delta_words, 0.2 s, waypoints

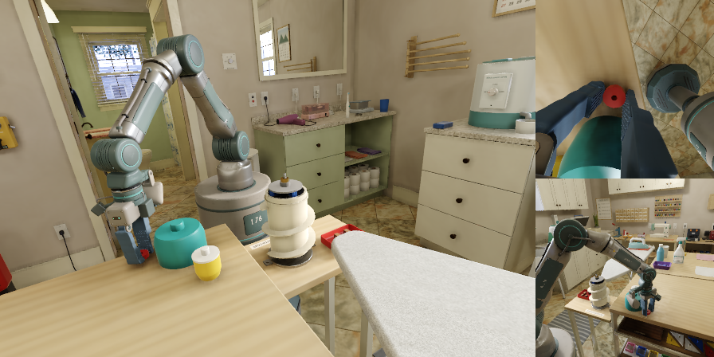R -344 369 568, 0 100 1, 7 -1 100, 32. Camera 481, -3 34 94, 100 9 0

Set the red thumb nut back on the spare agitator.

R up 9 close 10
